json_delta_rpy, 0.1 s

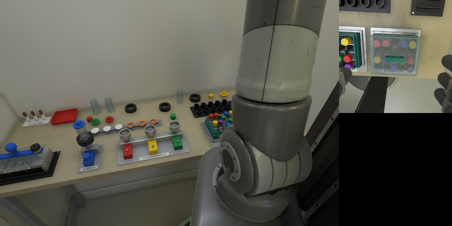R -51 -427 172, 0 0 -100, -90 -43 0, 136, tips 0 -81 176, 30 78 178, 0 78 178, -30 78 178. Base. Camera 155 247 554, 22 -75 -62, -97 -25 -4

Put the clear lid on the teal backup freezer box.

{"done": true}
